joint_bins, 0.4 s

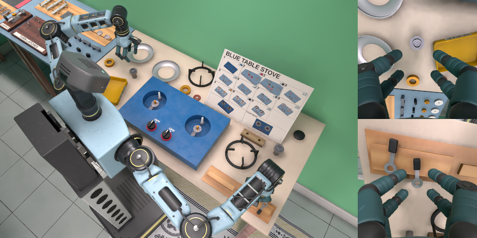R joints 97 101 -96 99 89 -91 -113, 347 -543 53, 0 0 -100, -34 94 0, 31, tips 18 -23 131, 19 24 131, -19 24 131, -19 -23 131. L joints 121 71 -103 115 -74 101 -118, 403 308 166, -1 0 -100, -95 -31 1, 45, tips 19 31 131, 19 -30 131, -19 -30 131, -19 30 131. Torso joints 582. Base. Camera -67 -586 1120, 34 40 -85, 72 -69 -3

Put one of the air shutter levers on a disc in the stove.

122 127 122 128 127 139 129 40 128 133 128 128 123 128 128 123 128 128 133 128 128 128 128 128 128 128 128 103 128 128 128 128 128 128 128 128 128 128 128 128 128 128 128 128
